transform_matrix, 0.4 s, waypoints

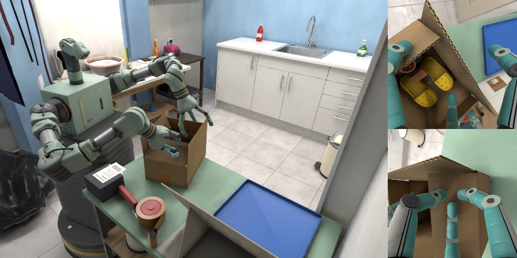R 610 -95 964, 39 54 -74, -43 -60 -67, 17, tips 0 -18 146, 15 9 147, -11 7 144. L 632 63 994, 44 3 -90, 90 6 44, 126, tips 0 69 147, 67 -34 145, -59 -34 147. Base. Camera 1006 -832 1544, -34 79 -50, 91 41 1
right matrix: 0.813 -0.431 0.392 0.610 -0.582 -0.604 0.544 -0.095 0.003 -0.671 -0.742 0.964; gripper: 0.017; thumb: 0.000 -0.018 0.146; index: 0.015 0.009 0.147; middle: -0.011 0.007 0.144
left matrix: -0.071 0.896 0.439 0.632 0.998 0.062 0.034 0.063 0.003 0.441 -0.898 0.994; gripper: 0.126; thumb: 0.000 0.069 0.147; index: 0.067 -0.034 0.145; middle: -0.059 -0.034 0.147
base: 0.000 0.000 0.000

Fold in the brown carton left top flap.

right matrix: 0.813 -0.431 0.391 0.610 -0.582 -0.604 0.544 -0.086 0.002 -0.670 -0.742 0.930; gripper: 0.022; index: 0.016 0.009 0.147; middle: -0.019 0.011 0.148
left matrix: -0.074 0.896 0.439 0.634 0.997 0.066 0.032 0.029 0.000 0.440 -0.898 0.962; gripper: 0.118; index: 0.052 -0.034 0.147; middle: -0.060 -0.035 0.147
